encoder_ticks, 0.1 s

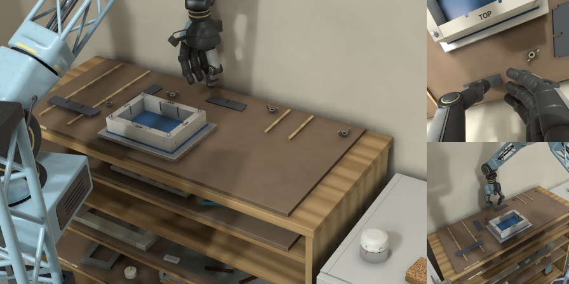R joints 25 54 21 80 -22 51 -45, 831 -162 93, -1 0 -100, 67 75 -1, 30, tips 0 -28 176, 30 25 178, 0 26 179, -30 25 178. Torso joints 630. Camera -851 -687 1010, 80 25 -54, 25 -97 -6
2330,2658,2290,2961,1792,2625,1534,30,0,-28,176,30,25,178,0,26,179,-30,25,178,630

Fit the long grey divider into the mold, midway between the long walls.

2389,2680,2333,2940,1748,2641,1330,30,0,-28,176,30,25,178,0,26,178,-30,26,178,630
